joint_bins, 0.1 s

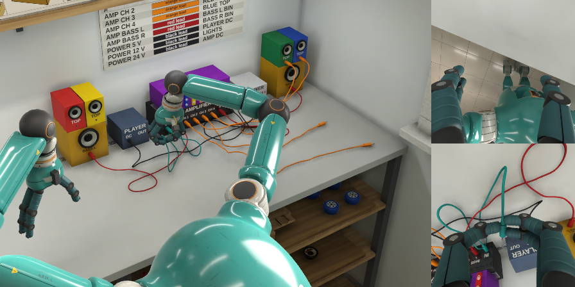R joints 119 101 -72 100 102 -89 -29, 530 -408 82, 21 2 -98, 53 84 13, 4, tips 0 -12 129, 12 9 129, -12 10 131. L joints 157 74 -73 105 -46 113 -14, 372 167 258, 0 0 -100, 0 -100 0, 126, tips 0 75 145, 12 -74 147, -12 -74 147. Torso joints 322. Base. Camera -604 873 1231, 49 -67 -56, -80 -60 2

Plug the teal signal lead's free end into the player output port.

123 118 128 109 129 132 101 0 128 128 128 128 128 128 128 128 128 128 128 128 128 128 128 128 255 128 128 128 128 128 128 128 128 128 128 128 128 128
